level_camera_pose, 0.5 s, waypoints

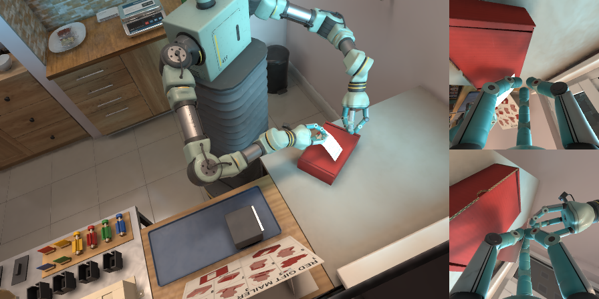R 253 861 619, 86 40 32, 45 -88 -13, 0, tips 0 -7 146, 5 3 146, -5 4 146. L 370 864 633, -6 81 -59, 100 5 -4, 9, tips 0 13 147, 11 -6 146, -11 -6 147. Base. Camera 1802, -13 82 56, 99 16 0
R563715405586540532545412487000t500500500i500500500m500500500 L592716408494581441600505496009t500500500i500500500m500500500 B500500500

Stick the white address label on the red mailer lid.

R564717405589530535539410479035t500525483i469482471m530482471 L590718405494581441600505496010
